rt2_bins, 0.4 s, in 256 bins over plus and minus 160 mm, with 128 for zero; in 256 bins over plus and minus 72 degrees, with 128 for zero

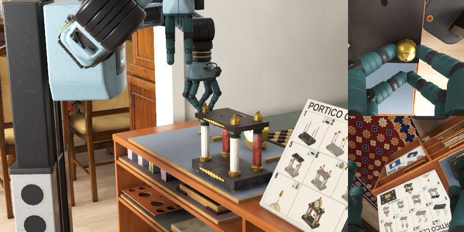R 268 -231 424, 0 0 -100, 0 100 0, 112, tips 19 -66 131, 19 66 131, -19 66 131, -19 -66 131. L 326 179 210, 0 0 -100, -86 -51 0, 17, tips 18 17 130, 19 -17 130, -19 -5 127, -19 6 127. Base. Camera 276 -1463 603, -2 97 -25, 100 1 -2

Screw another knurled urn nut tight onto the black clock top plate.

0 128 128 128 128 128 128 0 128 128 128 128 128 128 128 128 128 128 128 128 139 128 128 127 128 48 250 128 128 128 128 128 128 128 128 128 128 128 128 128 128 128
